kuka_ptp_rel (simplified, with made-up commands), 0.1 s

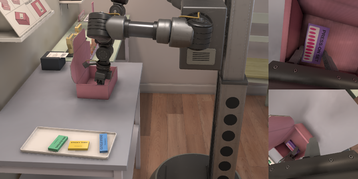R joints 107 38 -108 120 -65 -4 21, 510 -205 149, 24 17 -96, -46 -85 -26, 0. L joints 95 2 -117 95 -62 -7 1, 516 38 19, 17 -1 -99, -3 -100 0, 57. Torso joints 682. Base. Camera 149 1578 798, 11 -89 -44, -99 -12 -2

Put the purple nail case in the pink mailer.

L: GRIP(61.9)
